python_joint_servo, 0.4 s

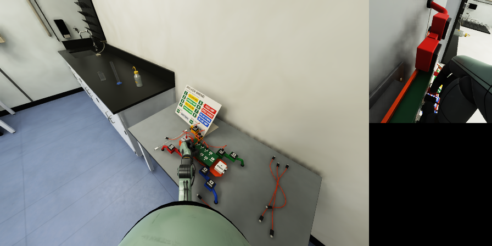R joints 1 -9 118 -9 -37 -66, 617 -69 93, 64 -67 -39, 72 69 1, 12, tips 22 34 129, 23 78 131, 8 53 89, -13 48 79. Torso joints 623. Base. Head 0 44. Camera 112 0 807, 72 0 -69, 0 -100 0
arm.servo_j([0.021, -0.163, 2.052, -0.163, -0.640, -1.154])
arm.gripper.move(0.012)
arm.move_thumb(0.022, 0.034, 0.129)
arm.move_index(0.023, 0.078, 0.131)
arm.move_middle(0.008, 0.053, 0.089)
arm.move_ring(-0.013, 0.048, 0.079)
torso.move(0.623)
base.move(0.000, 0.000, 0.000)
head.move(0.000, 0.767)

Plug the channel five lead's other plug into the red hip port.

arm.servo_j([-0.046, -0.178, 2.199, -0.214, -0.807, -1.041])
arm.move_thumb(0.023, 0.034, 0.129)
arm.move_ring(-0.013, 0.048, 0.080)
